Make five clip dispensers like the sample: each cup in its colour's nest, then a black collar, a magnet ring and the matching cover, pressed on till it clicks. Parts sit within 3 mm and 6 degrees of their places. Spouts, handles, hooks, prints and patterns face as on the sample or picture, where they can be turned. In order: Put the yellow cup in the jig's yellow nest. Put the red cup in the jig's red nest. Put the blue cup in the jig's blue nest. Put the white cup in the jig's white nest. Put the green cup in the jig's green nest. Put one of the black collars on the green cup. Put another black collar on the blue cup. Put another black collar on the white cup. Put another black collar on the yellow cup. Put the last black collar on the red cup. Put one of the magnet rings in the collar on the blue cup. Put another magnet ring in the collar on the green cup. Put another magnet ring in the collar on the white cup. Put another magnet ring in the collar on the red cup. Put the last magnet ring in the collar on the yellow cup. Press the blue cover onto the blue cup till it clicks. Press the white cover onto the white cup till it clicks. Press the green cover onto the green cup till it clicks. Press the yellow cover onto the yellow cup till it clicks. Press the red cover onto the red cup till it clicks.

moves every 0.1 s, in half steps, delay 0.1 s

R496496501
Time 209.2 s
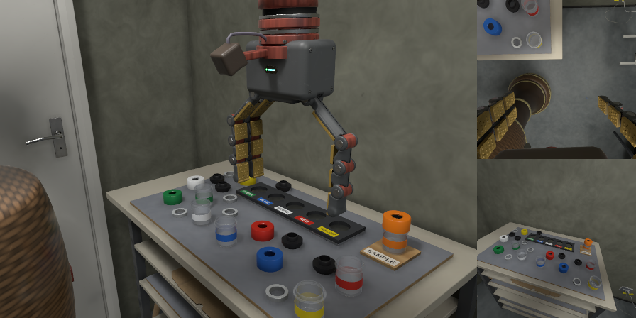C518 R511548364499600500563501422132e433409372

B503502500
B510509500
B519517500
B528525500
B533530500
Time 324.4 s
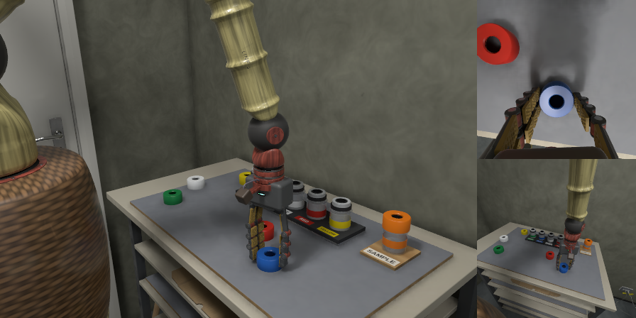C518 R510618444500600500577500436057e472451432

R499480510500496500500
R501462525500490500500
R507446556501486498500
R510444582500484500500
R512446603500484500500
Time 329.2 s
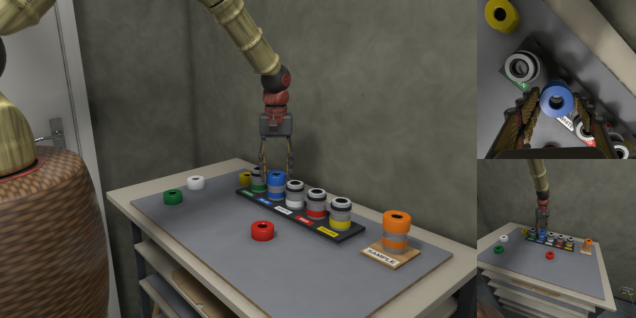C518 R521603526499600500599501488061e463463473

hold
hold
hold
hold
hold
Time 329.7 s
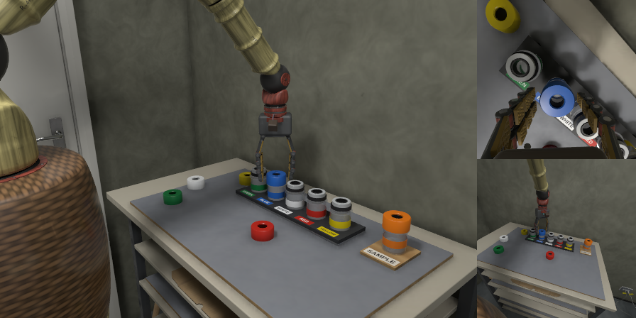C518 R521602526500600500599500488073e463461473

hold
R499476496
R497454497
R491426504
R476418510
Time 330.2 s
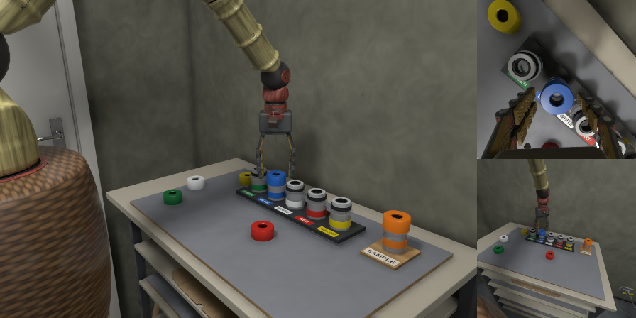C518 R521599526500600500599500488073e462458472

R451438527
R423476542
R408510551
R407524555
R407530550
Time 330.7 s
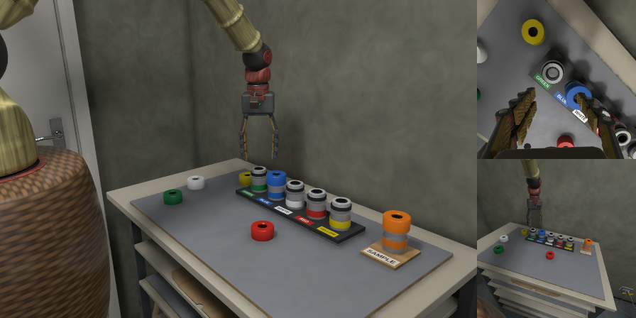C518 R507588534500600500599500488073e452449475

R409530549
R409528549
R409528549
R407530548
R408530551
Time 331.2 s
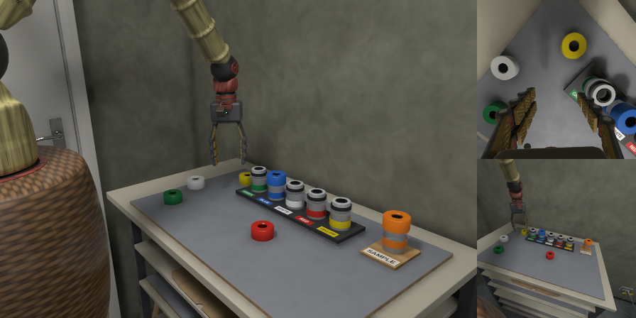C518 R484597547500600499599500488073e441452484

R408530551
R413528548
R426528539
R441528531
R463524519
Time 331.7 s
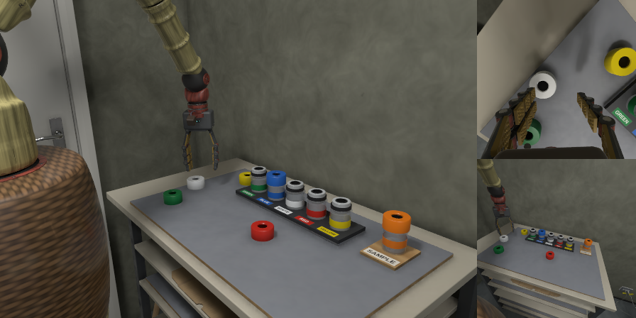C518 R461605559501600499599499488073e430458494

R481520507
R496510501
hold
hold
hold
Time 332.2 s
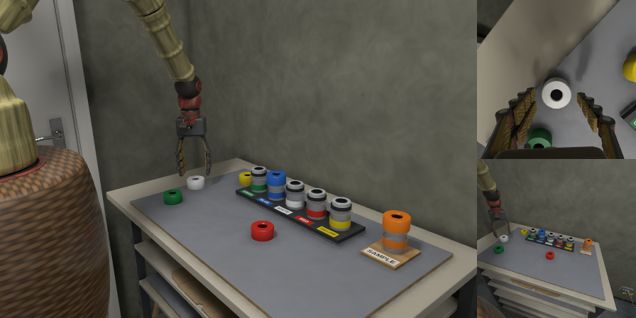C518 R456610562500600500599500488073e428462497

R499514496
R501530496
R501536496
R500522500502500501475
R499512498
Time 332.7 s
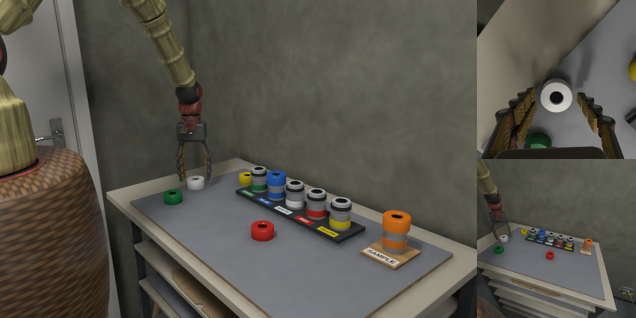C518 R456615562500600499599500488073e429466498

R499506496
hold
hold
hold
hold
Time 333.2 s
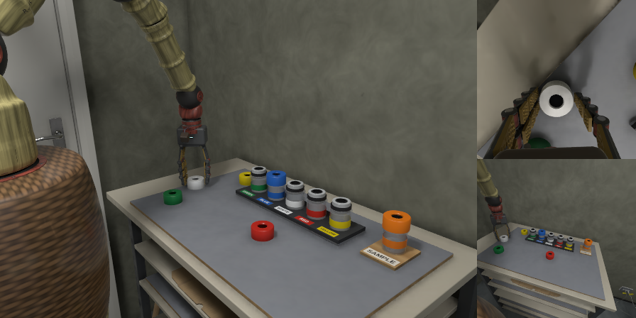C518 R456618562500600500599500488059e429467498

hold
hold
hold
R501478496
R506456493
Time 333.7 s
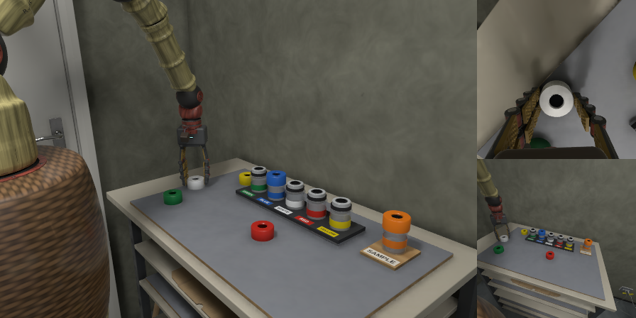C518 R456618562500600500599500488057e429467498

R521430483500498500500
R537422467
R556424456500498500500
R572436446
R582452440498498499500
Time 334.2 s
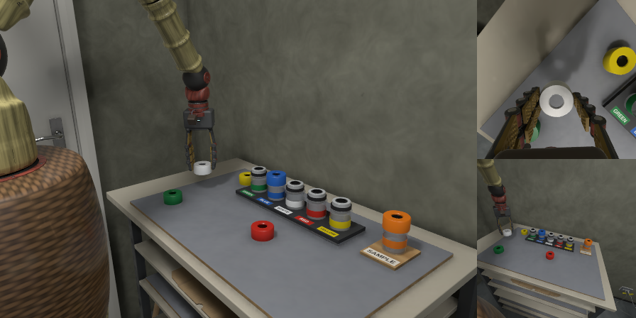C518 R465602556500600501599500489057e432456491

R586462439
R587472438498498499500
R587476436
R588480432501496498500
R590480434501496498500
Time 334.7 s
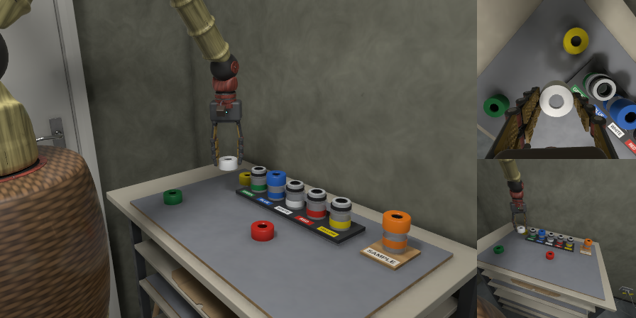C518 R488594541499600500600501491057e443450481

R588480434
R590480434498498499500
R590482434
R590484434499498498500
R586488433
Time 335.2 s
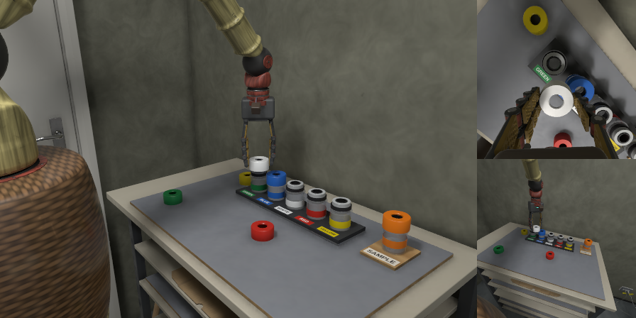C518 R511590525499600500600501493057e454449471

R585490435501498498500
R577496443500498500500
R566504450500498500500
R545512465499498498500
R527514479499498498500
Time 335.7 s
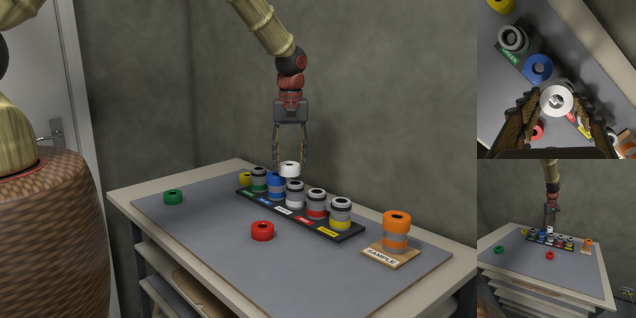C518 R531590511499600500600501495057e465452463

R509510490
R501504496500498500500
hold
R499498498
hold
hold
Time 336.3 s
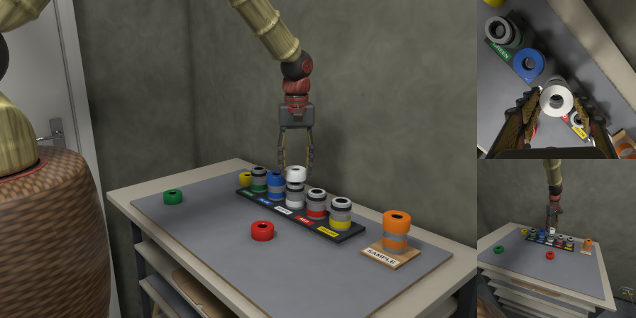C518 R533593510500600500600500497057e467455462

hold
hold
R496496499
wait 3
R501506498
R501516498
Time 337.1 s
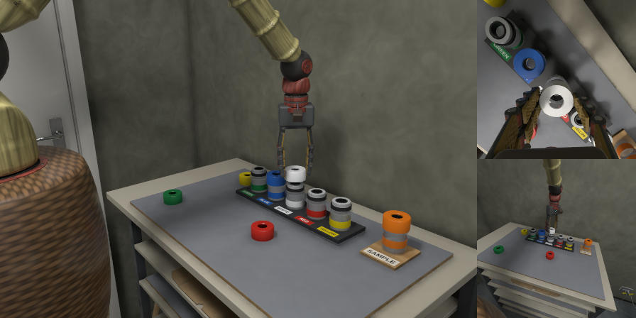C518 R533593510500600500600500497057e467455463

R499528496
R499532498
R499530498
R499524498
R499518498
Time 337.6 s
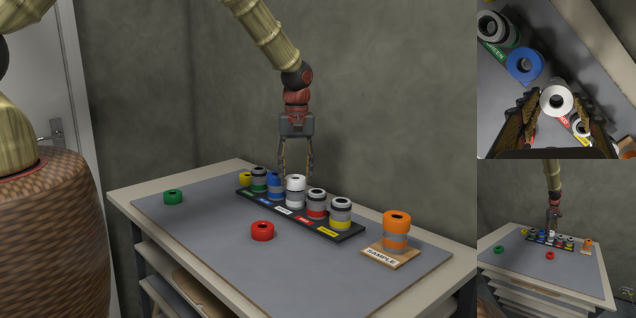C518 R533600510499600499600501497057e469460464

R497516497
R495520494501500498500
R495524494
R497524497
R497522497499500502515
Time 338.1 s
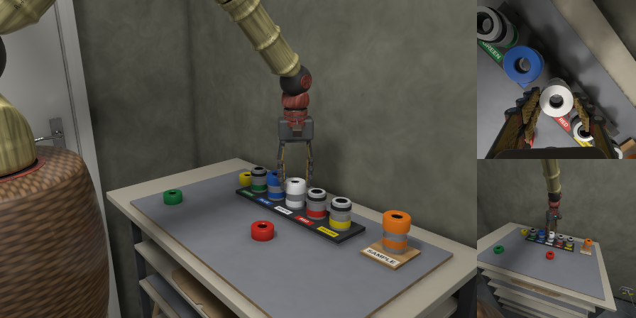C518 R533602510500600500600500497057e470462464

R497512497500500500500
R499502498
R499498498
hold
hold
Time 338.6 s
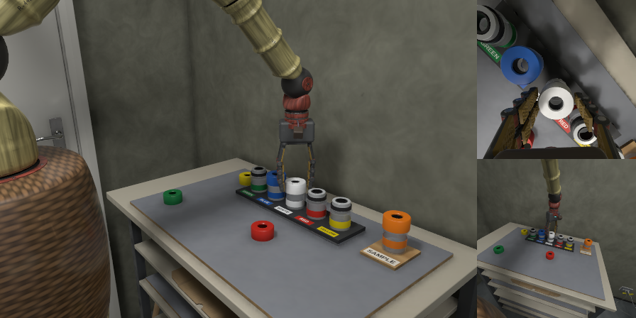C518 R534603510499600500600501497068e470462464

hold
hold
hold
hold
hold
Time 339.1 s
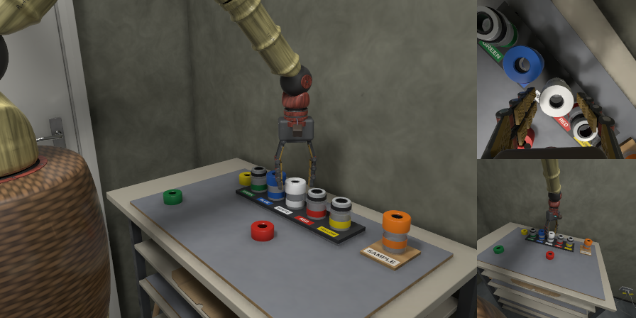C518 R533602510500600500600500497073e469461464

R497476497
R495450496
R485420502
R465414507
R433440516
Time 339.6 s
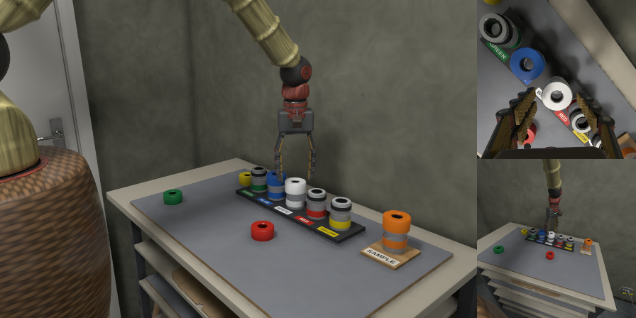C518 R532594510500600500600500497073e467455463

R404480522
R387512530
R387520532
R387526530
R388526526
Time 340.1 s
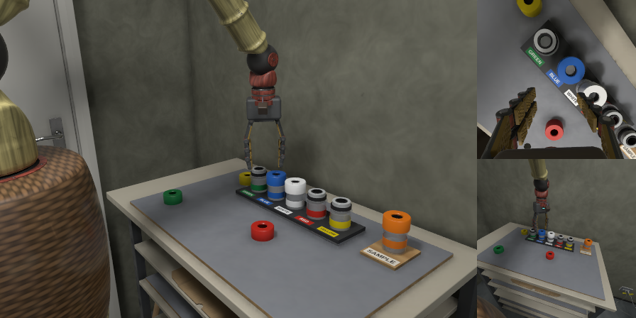C518 R509589516501600500600499497073e454444466

R388524526
R386524526
R386524528
R388526528
R390524529
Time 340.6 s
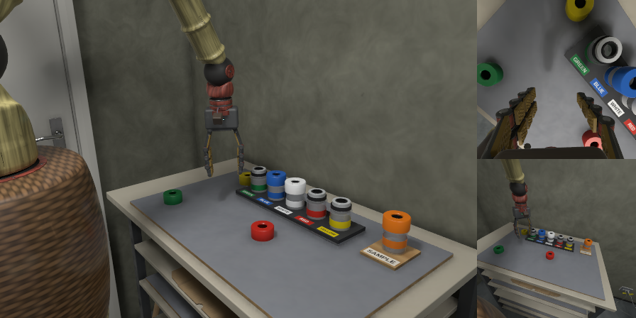C518 R481596523501600499600499496073e441442473

R388526528501500502500
R388524528
R391526525
R406526523
R426526518
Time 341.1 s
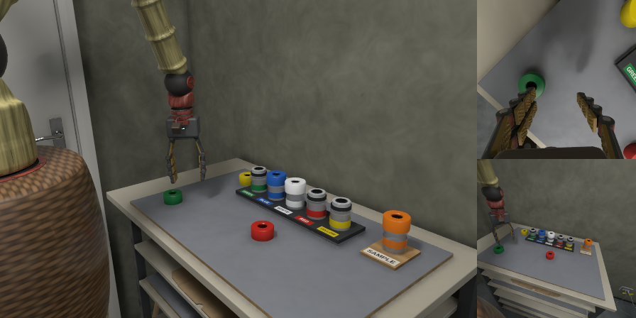C518 R453604530501600500600499496073e427444481

R455524510
R479520502
R494512498
R499502498
hold
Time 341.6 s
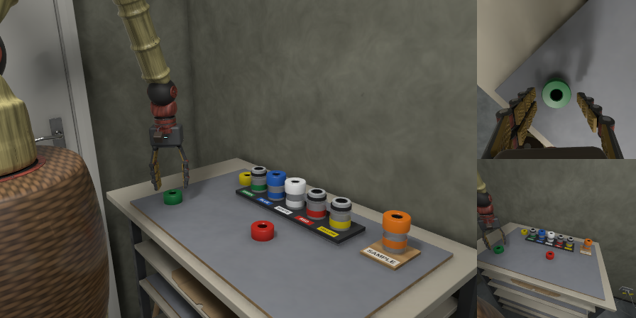C518 R442610533500600499600500496073e422448486

hold
R499496498
R499506498
R501524496
R501534496
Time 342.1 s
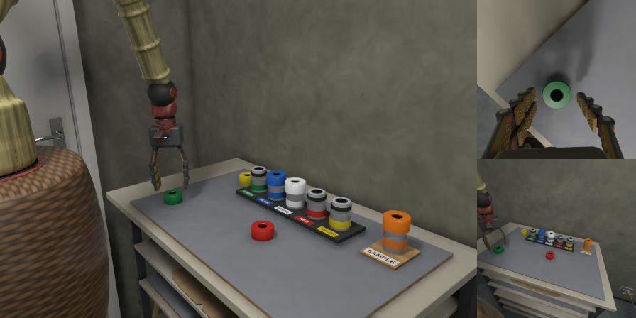C518 R441610533500600500600500496073e422448486

R501530496
R499518498500500500476
R499510498
R499504498
hold
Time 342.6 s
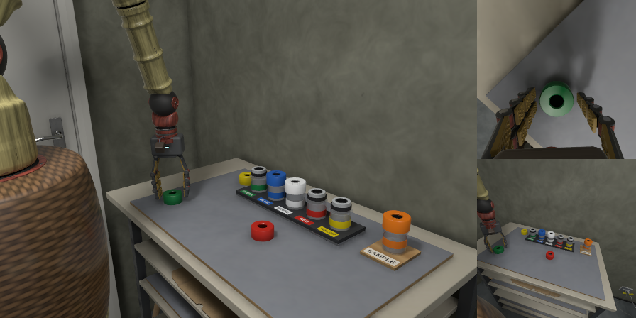C518 R442617533500600499600500496073e423454489

hold
hold
hold
hold
hold
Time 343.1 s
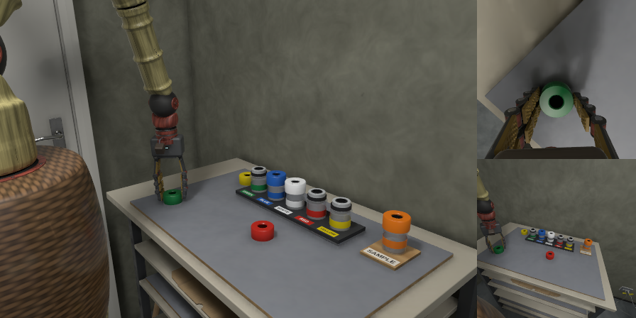C518 R442618533500600499600500496058e424454489

R519488499
R539478501
R567462505
R586454506
R599446510
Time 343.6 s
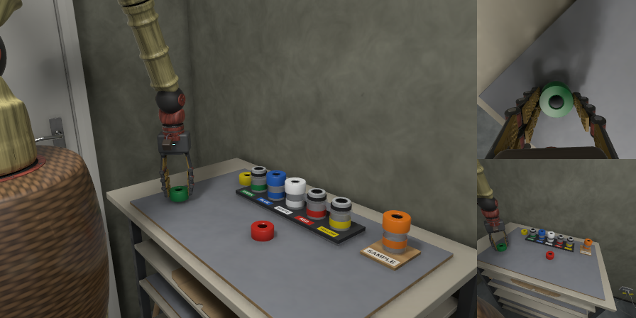C518 R449614534500600500600500497057e427453487

R602444508
R602444508
R602444508
R604446509
R604446509
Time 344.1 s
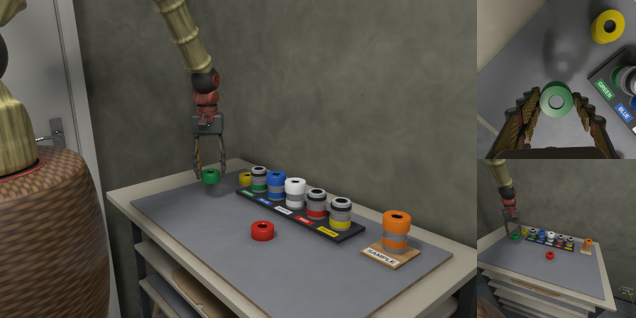C518 R474602537499600500600501497057e438449482

R605450510
R604456509
R595468509
R581480507
R557500504
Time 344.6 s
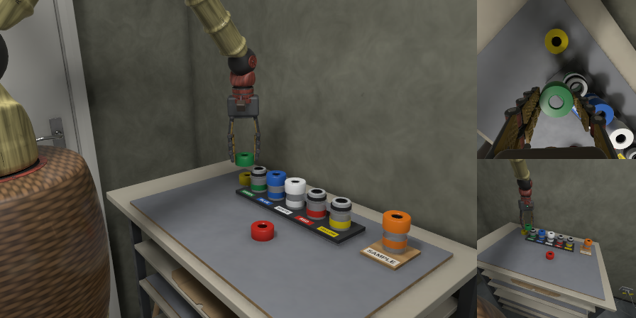C518 R500591541499600500600501497057e449452479

R533510501
R513512499
R502504499
R499500498
hold
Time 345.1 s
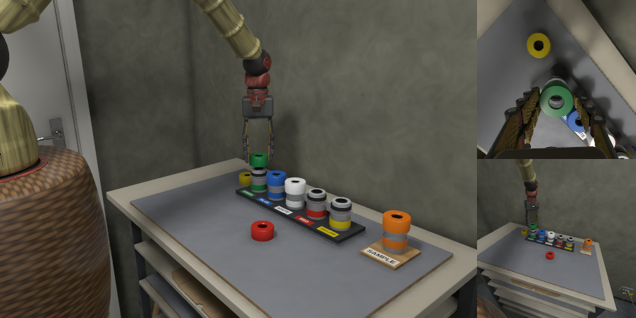C518 R509593542500600500600500497057e454457480

hold
hold
hold
R499504496
R498514493
R498528493
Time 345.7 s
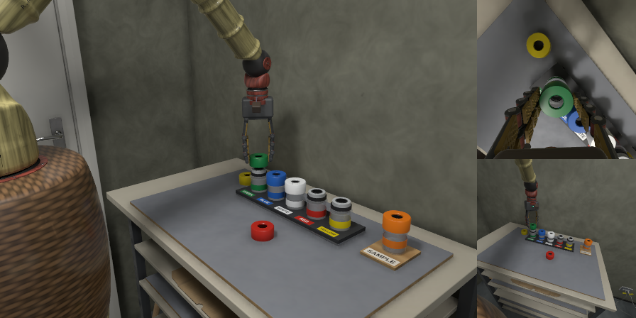C518 R509593542500600500600500497057e454458480

R499532496
R501530496
R501524496
R499520496
R497514497
